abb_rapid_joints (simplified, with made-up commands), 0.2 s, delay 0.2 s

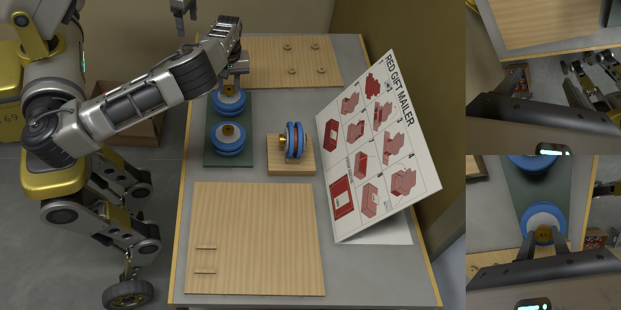R joints 108 -2 -117 72 -63 70 163, 469 46 96, 0 0 -100, -99 14 0, 33. L joints 104 70 -99 111 -84 92 5, 400 322 141, 0 0 -100, -58 -82 0, 83. Torso joints 416. Base. Camera 269 -777 909, 15 58 -80, 97 -25 0
T_ROB_R: MoveAbsJ [107.8,-1.6,-117.3,72.3,-63.3,70.4,163.1], v10, fine, tool0;
T_ROB_R: g_MoveTo 32.5;
T_ROB_L: MoveAbsJ [104.0,69.6,-99.0,110.5,-83.8,92.2,5.4], v10, fine, tool0;
T_ROB_L: g_MoveTo 83.0;
Set_torso [416.0];
Set_base [0.0,0.0,0.0];

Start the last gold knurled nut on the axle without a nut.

T_ROB_R: MoveAbsJ [107.7,-1.4,-117.3,72.5,-63.4,70.3,162.7], v10, fine, tool0;
T_ROB_R: g_MoveTo 43.5;
